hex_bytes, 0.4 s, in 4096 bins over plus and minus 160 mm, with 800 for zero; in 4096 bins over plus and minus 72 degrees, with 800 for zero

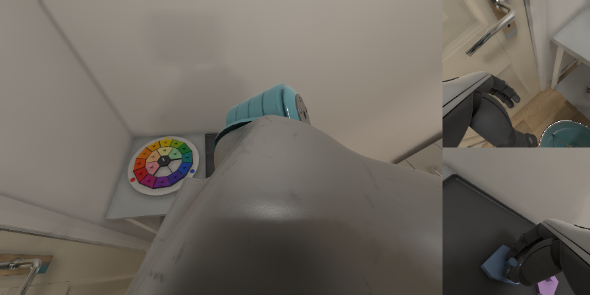R 73 641 486, 0 100 0, 28 0 96, 10, tips 15 34 125, 24 60 126, 7 58 126. L -296 499 -99, 44 88 18, 90 -44 -5, 60, tips 15 -9 124, 21 -84 125, 4 -84 125. Base. Head -73 52. Camera 671, 0 78 62, 100 0 0

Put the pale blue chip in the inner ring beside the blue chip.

800800800800800800FFF80D8477E27FA7D67F08027D57EF8008008008008008005FE800800800800800800800800800800800800800800
